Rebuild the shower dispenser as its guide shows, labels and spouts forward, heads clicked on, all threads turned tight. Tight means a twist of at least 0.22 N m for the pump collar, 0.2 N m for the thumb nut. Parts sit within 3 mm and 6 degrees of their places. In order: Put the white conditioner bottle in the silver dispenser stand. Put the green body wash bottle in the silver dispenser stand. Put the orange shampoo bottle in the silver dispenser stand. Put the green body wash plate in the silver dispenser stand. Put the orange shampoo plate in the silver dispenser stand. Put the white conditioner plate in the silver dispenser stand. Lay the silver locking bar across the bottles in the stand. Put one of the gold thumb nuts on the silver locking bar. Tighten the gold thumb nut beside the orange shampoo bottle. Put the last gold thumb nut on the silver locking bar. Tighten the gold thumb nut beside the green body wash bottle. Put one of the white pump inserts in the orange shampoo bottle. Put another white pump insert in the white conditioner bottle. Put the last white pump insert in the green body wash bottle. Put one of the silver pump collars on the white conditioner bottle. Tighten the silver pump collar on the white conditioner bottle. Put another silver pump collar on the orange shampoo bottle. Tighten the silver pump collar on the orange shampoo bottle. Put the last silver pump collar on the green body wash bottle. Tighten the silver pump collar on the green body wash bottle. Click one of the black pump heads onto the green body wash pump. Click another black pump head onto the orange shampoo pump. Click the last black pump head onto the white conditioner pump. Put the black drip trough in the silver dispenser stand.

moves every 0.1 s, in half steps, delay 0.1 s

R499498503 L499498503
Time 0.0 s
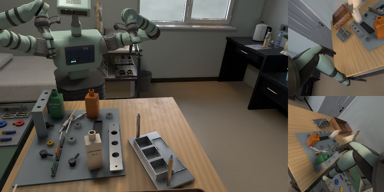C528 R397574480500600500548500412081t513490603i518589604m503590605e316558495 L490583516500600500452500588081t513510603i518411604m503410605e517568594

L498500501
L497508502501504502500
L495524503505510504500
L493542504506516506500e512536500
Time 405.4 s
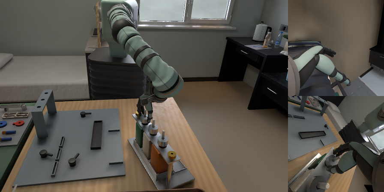C528 R506606407499600499452500588039t512513605i520565605m505565605e483539444 L512665635576510436491404474081t513510603i518411604m503410605e427586670

R469486491500486500500
R449504482500476500500
R435522475500468500500
R426528473500464500500
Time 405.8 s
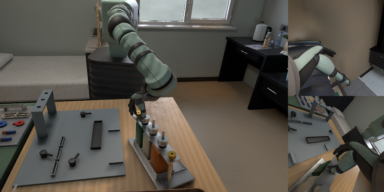C528 R495607403500600500438500579039t512513605i520565605m505565605e479537444 L512665635576510436491404474081t513510603i518411604m503410605e427586670

R424530472500464500500
R423532470500464500500
R423532470500462500500
R424530472498462501500
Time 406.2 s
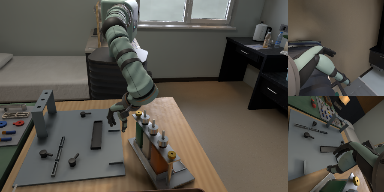C528 R478615396500600501419500558039t512513605i520565605m505565605e474539444 L512665635576510436491404474081t513510603i518411604m503410605e427586670

R424530472498464501500
R423532470498464501500
R423532470500462500500
R424530472499462498500
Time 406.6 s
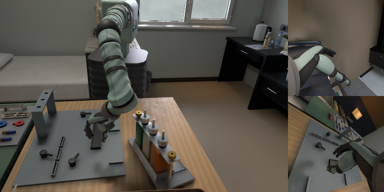C528 R460623389500600501406500533039t512513605i520565605m505565605e468541444 L512665635576510436490404474081t513510603i518411604m503410605e427586670

R429528473497466499500
R439524477498470501500
R450520480498474501500
R465516486498482501500
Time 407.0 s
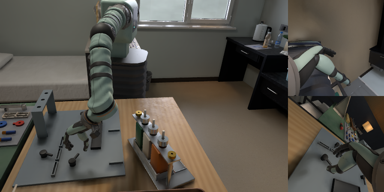C528 R446629383501600501400501510039t512513605i520565605m505565605e463545444 L512665635576510436490404474081t513510603i518411604m503410605e427586670

R480512494498490501500
R492506498
R500502500500498500500
R501498502
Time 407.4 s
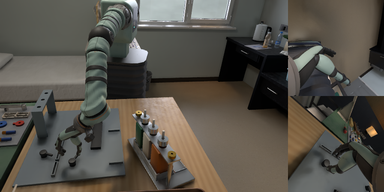C528 R443631382501600500400501505039t512513605i520565605m505565605e462548444 L512665635576510436490404474081t513510603i518411604m503410605e428586670

hold
hold
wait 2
R504508502
R504518502498498501500
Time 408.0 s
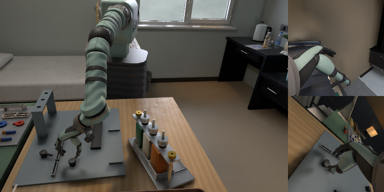C528 R443632382501600500400501505039t512513605i520565605m505565605e462549444 L512665635576510436490404474081t513510603i518411604m503410605e427586670

R502526503
R501528502
R501524502
R504516502
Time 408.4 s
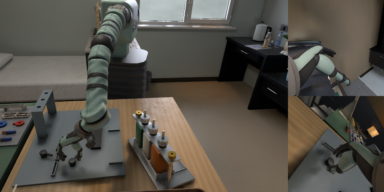C528 R443639382500600500400500504039t512513605i520565605m505565605e464556446 L512665635576510436490404474081t513510603i518411604m503410605e427586670

R502506503
R502500503
hold
hold
Rt500503500i500497500m500498500
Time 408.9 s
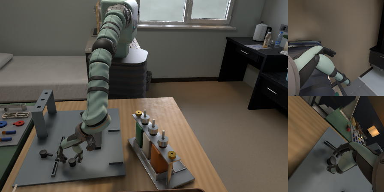C528 R443640382500600500400500504039t512514605i520565605m505565605e464558446 L512665635576510436490404474081t513510603i518411604m503410605e427586670

Rt500508500i500492500m500492500
Rt500502500i500499500m500499500
Rt501508499i500497500m500497500
Rt500503500i500497500m500497500
Rt500504500m500495500
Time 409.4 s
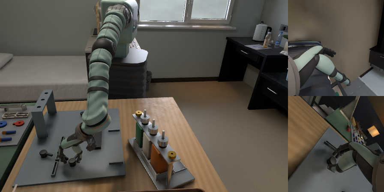C528 R443640382500600500400500504029t513520604i520561605m505561605e464558446 L512665635576510436490404474081t513510603i518411604m503410605e427586670

Rt500503500i500496500m500495500
Rt500501500m500498500
Rt500507498i499497499m500497499
Rt501514496i499494499m500494498
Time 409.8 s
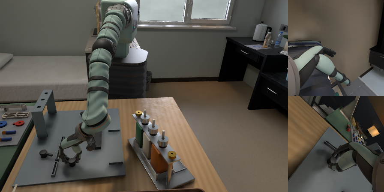C528 R443640382500600500400500504022t513522604i520557605m505557605e464558446 L512665635576510436490404474081t513510603i518411604m503410605e427586670

R501494502t502518494i499492498m500492497
R501484502m500492497
R502470503i499491497m500491496
R506452506500504500500m500491497
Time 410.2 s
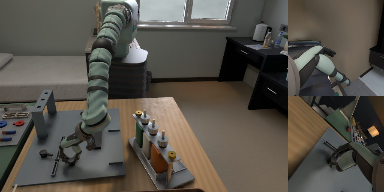C528 R443638382500600500400500504018t513526603i520556605m505556605e463554445 L512665635576510436490404474081t513510603i518411604m503410605e427586670

R509434506500508500500
R511416507501514502500i499492498
R514402508501518502500
R517394508502518499500
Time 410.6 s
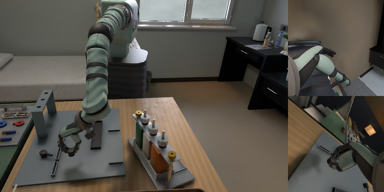C528 R444623383500600499401500512017t513525604i520555605m505556605e463537444 L512665635576510436490404474081t513510603i518411604m503410605e427586670

R520390509502520499500
R532394513500524500500
R548404520500526500500
R572432528503528501500
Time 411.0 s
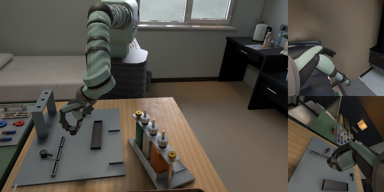C528 R450601385500600499404500527017t513526604i520555605m506556605e464522446 L512665635576510436490404474081t513510603i518411604m503410605e427586670

R590460535503530501500
R602480538500530500500
R605490540500530500500
R606494542502530499500
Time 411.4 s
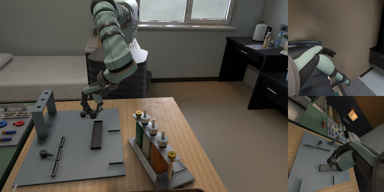C528 R469593392499600499412500547017t513526604i520555605m506556605e467522445 L512665635576510436491404474081t513510603i518411604m503410605e427586670

R606494542502530499500
R604494541502528499500
R600494539500526500500
R588494535500524500500
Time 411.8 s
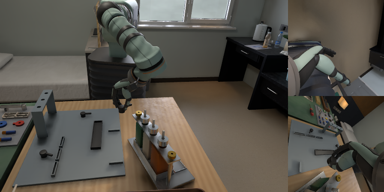C528 R491592401499600500424499565017t513526604i520555605m506556605e474528444 L512665635576510436491404474081t513510603i518411604m503410605e427586670

R573496530501520497500
R550500520501514497500
R529502513500508500500
R514502508500504500500
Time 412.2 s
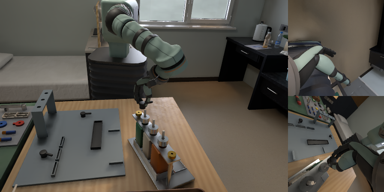C528 R505592406499600500434500575017t513526604i520555605m506556605e479532444 L513665635576510436491404474081t513510603i518411604m503410605e427586670

R508500505
hold
hold
hold
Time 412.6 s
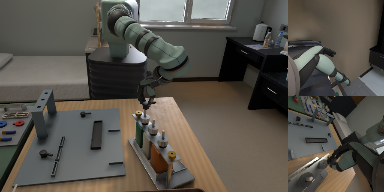C528 R506592406500600500434500575017t513526604i520555605m506556605e480532444 L512665635576510436491404474081t513510603i518411604m503410605e427586670

hold
Rt500515495
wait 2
R499500503500502500500
R498504501499504498500
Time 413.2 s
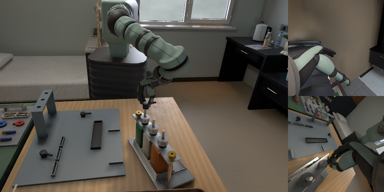C528 R506593406500600500435500576017t513526604i520555605m506556605e480533444 L512665635576510436491404474081t513510603i518411604m503410605e427586670

R498506501
R499506503
R501506502
R503504501
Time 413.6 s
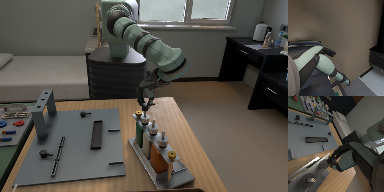C528 R506595406500600499436501576017t512526604i520555605m506556605e479533444 L512665635576510436491404474081t513510603i518411604m503410605e427586670

R503504501
R503504501
Rt502515495m499491496
hold
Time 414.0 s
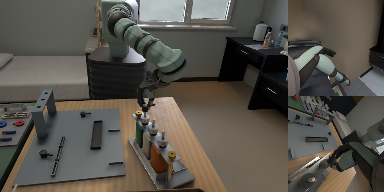C528 R506595406500600499436501577017t512526604i520555605m505556605e480534444 L512665636576510436491404474081t513510603i518411604m503410605e427586670

hold
hold
hold
R503508501t503525490i498487495m500487494
R504514500t505533484i497482493m500482492
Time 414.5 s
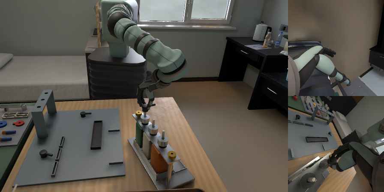C528 R506595406500600499436501577017t513525604i520555605m505555604e480534444 L512665636576510436491404474081t513510603i518411604m503410605e427586670

R503516498t505534483
R504516495i497482493m499482492
R504520495t504534482
R506522494t504535481
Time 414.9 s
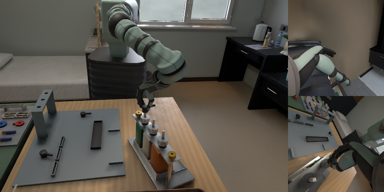C528 R506596406501600499436501577016t513526604i520554604m505555604e481536444 L512665636576509436490404475081t513510603i518411604m503410605e427586670

R506522494
R504516495
R504518495
hold
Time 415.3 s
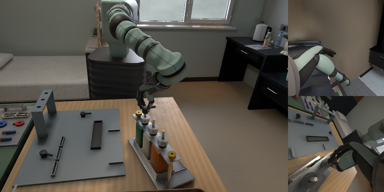C528 R506597406501600499436501577016t513526603i520555604m504555604e482537444 L512665636576509436490404475081t513510603i518411604m503410605e427586670

hold
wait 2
R505512497
R504508500
R504504502
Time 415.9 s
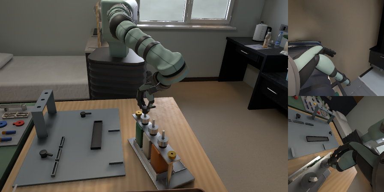C528 R506597406500600499436501577016t513526603i520555604m504555604e481536444 L512665636576509436490404475081t513510603i518411604m503410605e428586670

R505500504
R505498504
R503496505
R501496506
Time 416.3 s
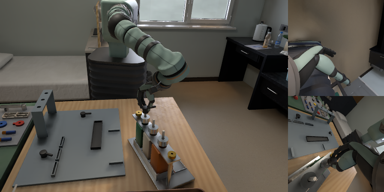C528 R506597406500600499436501576016t513526603i520555604m504555604e480535444 L512665635576510436491404474081t513510603i518411604m503410605e427586670

R501494506
hold
hold
Rt504534482i498483494m501483492
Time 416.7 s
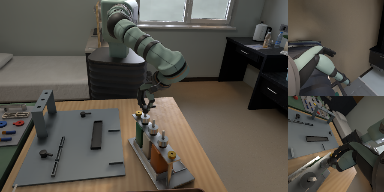C528 R506597406500600499436501576016t513526603i520555604m504555605e479534444 L512665635576510436491404474081t513510603i518411604m503410605e427586670

hold
hold
Rt504532483i496484494
Rt504531485m498483492
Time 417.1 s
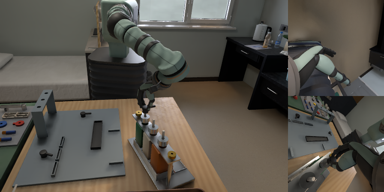C528 R506597407500600499436501577016t513526603i521554605m506556605e479535444 L512665635576510436491404474081t513510603i518411604m503410605e427586670

Rt504529486i496485495m498484492
Rt503523491i498489497m499488495
Rt501508498i500496499m501496499
Rt500499500i501500500m502501500
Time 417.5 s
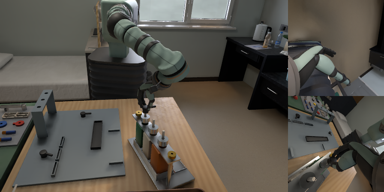C528 R506597406500600499435501576017t513526604i520555605m505556605e479534444 L512665635576510436491404474081t513510603i518411604m503410605e427586670

Rt500499500i501501500m501502500
Rt500499500i500502500m501502500
Rt500499500i500502500m501502500
Rt500494500i500506500m500505500
Rt500491500i500507500m500506500
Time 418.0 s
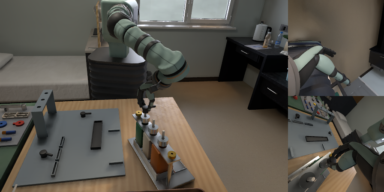C528 R506596407500600499436501576023t513523604i521558605m506559605e479534444 L512665635576510436491404474081t513510603i518411604m503410605e427586670

Rt500493500i500505500m499504500
Ri499501500
Rt499499500
Rm500499500
hold
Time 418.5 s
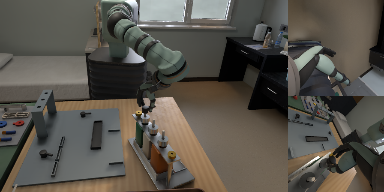C528 R506596407500600499436501576034t512516604i520562605m505562605e479534444 L512665635576510436491404474081t513510603i518411604m503410605e427586670

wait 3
R502496503
R502486503
R501474502
R501460502
R501450502
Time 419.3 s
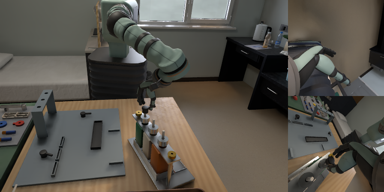C528 R506593407500600499436501576034t512516604i520562605m505562605e479532444 L512665635576510436491404474081t513510603i518411604m503410605e427586670

R499446503
R500448504
R502462503
R501476502
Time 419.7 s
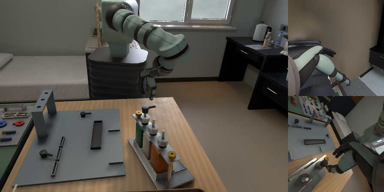C528 R506582407500600499436501576034t512516604i520562605m505562605e478526445 L512665635576510436491404474081t513510603i518411604m503410605e427586670

R501486502
hold
hold
hold
